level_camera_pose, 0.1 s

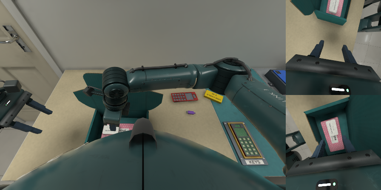R -106 418 204, -19 98 0, 6 1 100, 55. L -340 374 181, 41 91 -1, -2 0 -100, 60. Base. Head 0 52. Camera 537, 0 79 62, 100 0 0
R474605301481598500506501600055 L415594295541591499498500400060 B500500500 E500500

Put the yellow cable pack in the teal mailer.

R489604302483599500511502599057 L415593295
